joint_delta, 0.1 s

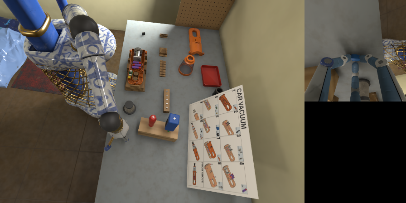R joints 58 57 -10 65 16 65 159, 338 -506 801, 5 12 -99, -63 77 6, 16, tips 0 -19 146, 14 11 146, -9 5 142. Torso joints 470. Base. Camera 433 -708 1582, 6 44 -90, 100 4 8

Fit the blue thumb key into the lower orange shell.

R499495499499500506501484t500509496i490489494m505497497 B500500500
